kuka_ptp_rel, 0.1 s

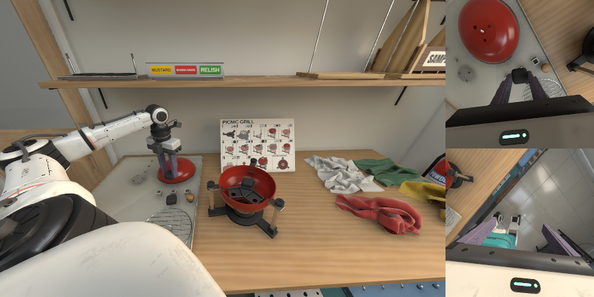R joints 153 36 -112 100 -39 100 -120, 336 -161 1258, 0 0 -100, 0 -100 0, 128. L joints 105 106 -98 99 86 -97 20, 279 604 975, 0 1 -100, 46 -89 0, 42. Torso joints 393. Base. Head 50 30. Camera 128 69 1388, 56 66 -50, 77 -64 0

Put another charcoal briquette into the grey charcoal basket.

R: PTP_REL {A1 0.04, A2 -0.02, A3 0.03, A4 -0.09, A5 0.04, A6 0.09, A7 -0.02}
L: PTP_REL {A1 0.17, A2 -2.53, A3 0.52, A4 1.16, A5 1.14, A6 -0.66, A7 2.46}
L: GRIP(37.4)
